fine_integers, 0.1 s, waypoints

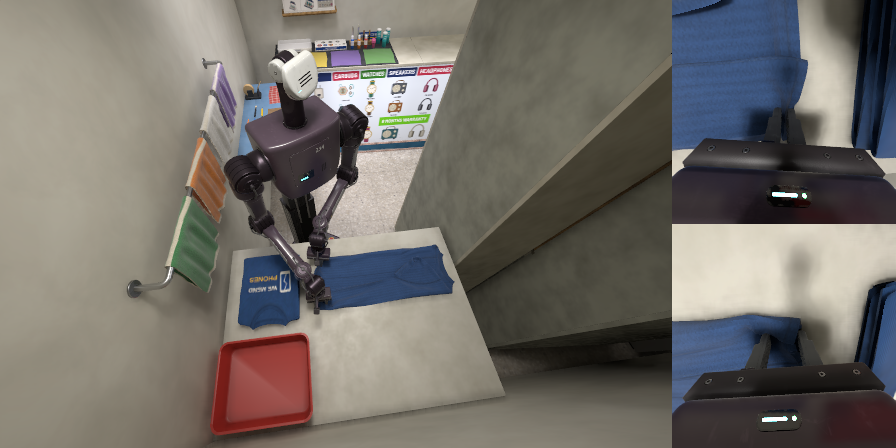R 418 -203 16, 12 -1 -99, -49 -87 -5, 39. L 250 -100 18, 13 -12 -98, -66 -75 1, 7. Base. Camera 705 -298 1212, -43 29 -85, 59 81 -2
41802,-20262,1630,-30172,7888,-1806,3882,25049,-10017,1837,28627,-10841,2503,740,0,0,0

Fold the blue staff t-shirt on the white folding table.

41950,-19809,1262,-30168,7873,-1857,2973,25039,-9920,1485,28719,-10835,2490,635,22,15,2
